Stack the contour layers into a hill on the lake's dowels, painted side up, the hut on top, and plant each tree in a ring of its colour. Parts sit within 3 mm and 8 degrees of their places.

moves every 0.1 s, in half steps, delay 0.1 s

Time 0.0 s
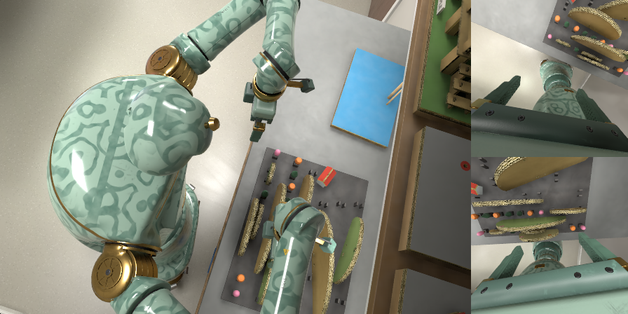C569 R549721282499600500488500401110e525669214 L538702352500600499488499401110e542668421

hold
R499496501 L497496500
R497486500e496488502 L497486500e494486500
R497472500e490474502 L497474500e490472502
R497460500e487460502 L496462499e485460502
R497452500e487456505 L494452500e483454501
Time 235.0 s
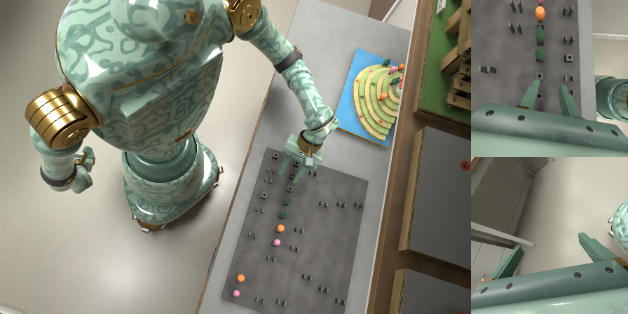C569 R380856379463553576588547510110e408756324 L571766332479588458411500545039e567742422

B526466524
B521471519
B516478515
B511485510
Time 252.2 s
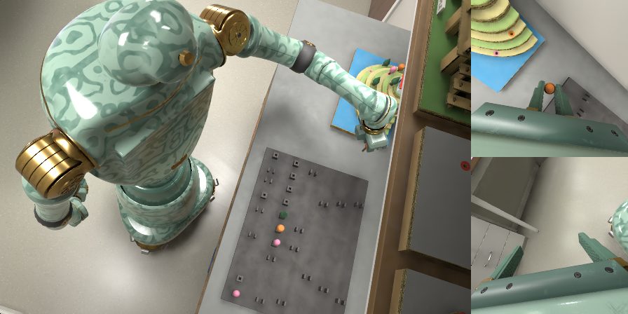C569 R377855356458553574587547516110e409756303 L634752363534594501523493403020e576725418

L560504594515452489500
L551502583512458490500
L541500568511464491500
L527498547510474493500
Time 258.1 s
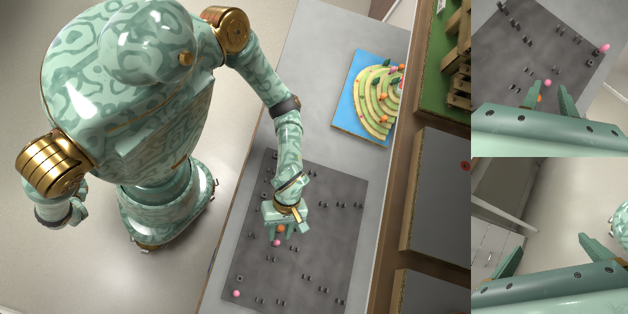C569 R377855356458553574587547516110e409756303 L560758289506588453401500488034e564738380

hold
hold
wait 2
L503508500
L504520498500500500497
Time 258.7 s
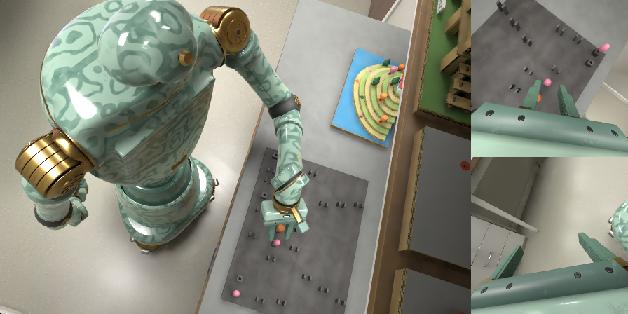C569 R377855356458553574587547516110e409756303 L560758289506588453401500487034e564739380

L504534493
L504542487500500500495
L502538489
L502528491
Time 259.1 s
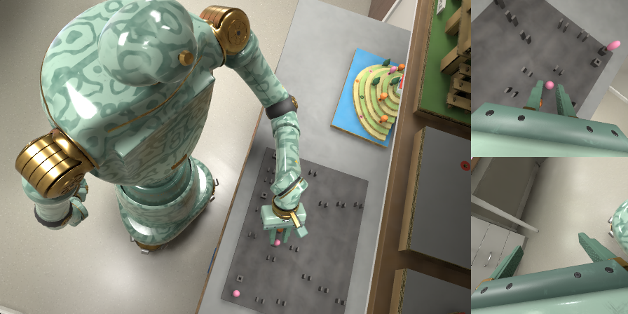C569 R377856356458553574587547516110e409756303 L561766287505588454401500488026e562741380

L501512496
hold
hold
L500500500500500500488
hold
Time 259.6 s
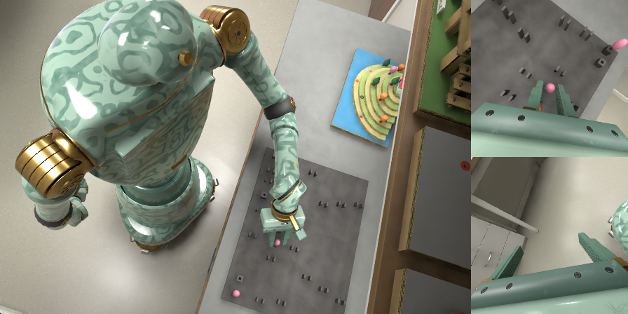C569 R377855356458553574587547516110e409756303 L561768286506588453401500488026e561741380

hold
hold
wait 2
L499490501
L499478501
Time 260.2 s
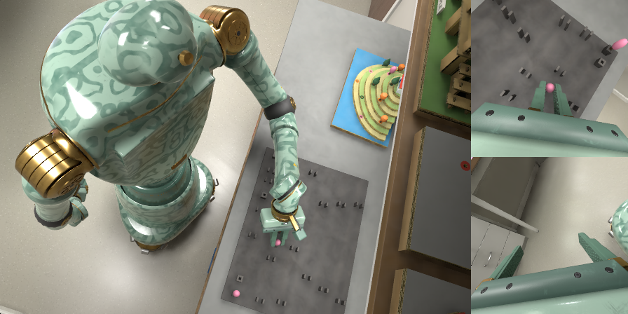C569 R377856356458553574587547516110e409756303 L561767286505588454401500488016e561741380

L500460500
L501448501497498500500
L510446507496496502500
L520450516493494505500e515492511
